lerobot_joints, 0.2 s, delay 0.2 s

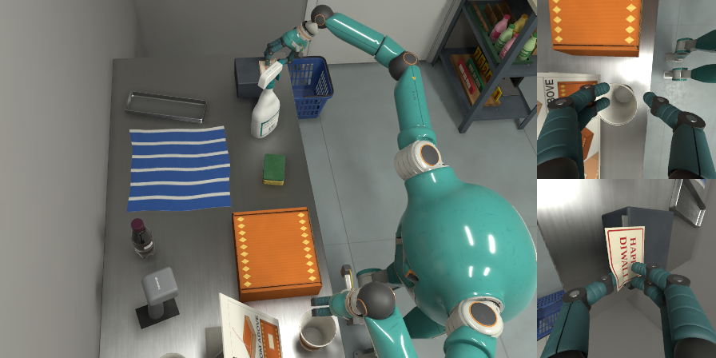R joints 136 128 -104 69 116 -67 -34, 434 -729 85, 62 0 -78, 78 0 62, 12, tips 0 -15 145, 12 15 146, -12 14 147. L joints 124 81 -52 116 -62 95 -109, 422 153 169, 14 -26 -95, -99 1 -15, 46, tips 0 32 145, 12 -31 146, -12 -31 146. Torso joints 368. Base. Camera 698 478 1307, -13 -51 -85, -99 13 7
{"right_j1.pos": 135.7, "right_j2.pos": 127.7, "right_j3.pos": -103.7, "right_j4.pos": 69.0, "right_j5.pos": 116.3, "right_j6.pos": -67.0, "right_j7.pos": -34.2, "right_grip.pos": 10, "right_thumb_x.pos": 0.0, "right_thumb_y.pos": -15.3, "right_thumb_z.pos": 145.0, "right_index_x.pos": 11.5, "right_index_y.pos": 15.0, "right_index_z.pos": 146.3, "right_middle_x.pos": -11.5, "right_middle_y.pos": 13.6, "right_middle_z.pos": 146.7, "left_j1.pos": 124.2, "left_j2.pos": 80.5, "left_j3.pos": -52.2, "left_j4.pos": 116.5, "left_j5.pos": -61.6, "left_j6.pos": 95.1, "left_j7.pos": -108.6, "left_grip.pos": 37, "left_thumb_x.pos": 0.0, "left_thumb_y.pos": 32.2, "left_thumb_z.pos": 145.3, "left_index_x.pos": 11.5, "left_index_y.pos": -31.1, "left_index_z.pos": 146.4, "left_middle_x.pos": -11.5, "left_middle_y.pos": -31.4, "left_middle_z.pos": 146.4, "t1.pos": 367.5, "forward.pos": 0.0, "left.pos": 0.0, "turn_left.pos": 0.0}

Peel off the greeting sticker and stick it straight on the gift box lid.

{"right_j1.pos": 135.4, "right_j2.pos": 128.7, "right_j3.pos": -102.3, "right_j4.pos": 69.7, "right_j5.pos": 115.7, "right_j6.pos": -68.0, "right_j7.pos": -34.0, "right_grip.pos": 0, "right_thumb_x.pos": 0.0, "right_thumb_y.pos": -8.4, "right_thumb_z.pos": 145.5, "right_index_x.pos": 11.5, "right_index_y.pos": 7.5, "right_index_z.pos": 146.9, "right_middle_x.pos": -11.5, "right_middle_y.pos": 5.3, "right_middle_z.pos": 146.8, "left_j1.pos": 124.2, "left_j2.pos": 80.5, "left_j3.pos": -52.2, "left_j4.pos": 116.5, "left_j5.pos": -61.6, "left_j6.pos": 95.1, "left_j7.pos": -108.6, "left_grip.pos": 37, "left_thumb_x.pos": 0.0, "left_thumb_y.pos": 32.0, "left_thumb_z.pos": 145.3, "left_index_x.pos": 11.5, "left_index_y.pos": -31.3, "left_index_z.pos": 146.3, "left_middle_x.pos": -11.5, "left_middle_y.pos": -31.0, "left_middle_z.pos": 146.4, "t1.pos": 367.5, "forward.pos": 0.0, "left.pos": 0.0, "turn_left.pos": 0.0}
